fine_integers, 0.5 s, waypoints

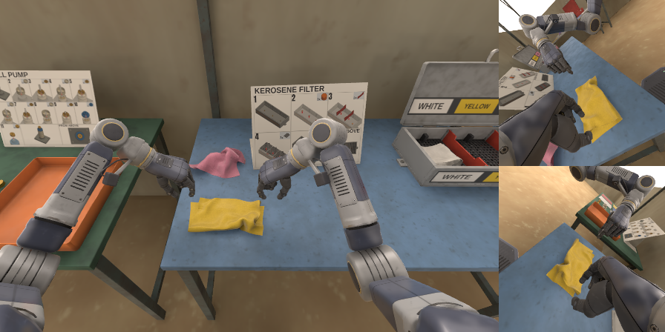R 503 -65 104, 0 0 -100, 0 100 0, 17, tips 15 24 125, 15 70 125, 7 44 74, -10 41 66, -22 39 60. L 510 192 105, 0 -8 -100, 0 100 -8, 17, tips 15 -24 124, 15 -70 125, 6 -43 75, -10 -40 66, -21 -39 60. Base. Head 0 45. Camera 116 1 616, 70 0 -71, 0 -100 0
50317,-6545,10357,2,-31401,74,1721,1484,2450,12467,1494,6982,12546,668,4360,7397,-997,4052,6623,-2153,3912,5998,50993,19161,10534,-33,31354,-1301,1749,1534,-2413,12434,1537,-6993,12543,649,-4332,7450,-974,-4011,6584,-2135,-3905,5958,0,0,0,-21,7864

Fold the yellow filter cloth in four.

48819,-5542,8857,0,-31402,72,202,1495,3512,12470,1604,5900,12557,663,4368,7366,-998,4054,6638,-2133,3913,6001,49492,18665,9034,-33,31354,-1308,470,1546,-3282,12435,1548,-6032,12552,568,-4339,7470,-979,-4010,6568,-2069,-3918,5906,1,18,1,-26,7864
